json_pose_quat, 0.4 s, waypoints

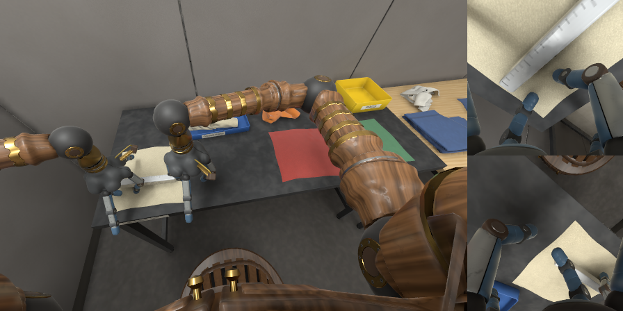R 435 73 88, 0 0 -100, 13 99 0, 40, tips 0 -30 179, 146 0 158, 0 29 179, -146 0 158. L 456 331 30, 0 0 -100, -1 -100 0, 40, tips 0 30 179, 146 0 157, 0 -30 179, -146 0 157. Base. Head -10 54. Camera 108 -10 653, 58 -10 -81, -17 -99 0
{"right": {"position": [0.435, 0.073, 0.088], "rotation": [0.001, -0.065, -0.998, -0.001], "gripper": 0.040, "thumb": [0.000, -0.030, 0.179], "index": [0.146, 0.000, 0.158], "middle": [0.000, 0.029, 0.179], "ring": [-0.146, 0.000, 0.158]}, "left": {"position": [0.456, 0.331, 0.030], "rotation": [0.000, 1.000, -0.006, 0.000], "gripper": 0.040, "thumb": [0.000, 0.030, 0.179], "index": [0.146, 0.000, 0.157], "middle": [0.000, -0.030, 0.179], "ring": [-0.146, 0.000, 0.157]}, "base": [0.000, 0.000, 0.000], "head": [-0.172, 0.942]}

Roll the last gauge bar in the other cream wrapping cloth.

{"right": {"position": [0.412, 0.126, 0.056], "rotation": [0.001, -0.066, -0.998, -0.002], "thumb": [0.000, -0.031, 0.179]}, "left": {"position": [0.425, 0.351, 0.035], "rotation": [0.002, 1.000, 0.026, -0.003], "index": [0.146, 0.000, 0.158], "middle": [0.000, -0.029, 0.179]}}
